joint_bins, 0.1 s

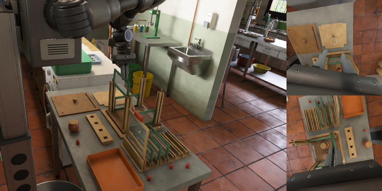R joints 106 -10 -122 106 -68 14 115, 409 -56 307, -2 -29 -96, -100 7 0, 5. L joints 99 32 -115 99 -69 4 41, 530 254 306, 0 0 -100, 90 -43 0, 45. Torso joints 927. Base. Camera -183 -975 762, 56 70 -45, 81 -57 12

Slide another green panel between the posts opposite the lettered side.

122 122 123 120 127 127 128 0 128 128 128 128 128 128 127 104 128 128 128 128
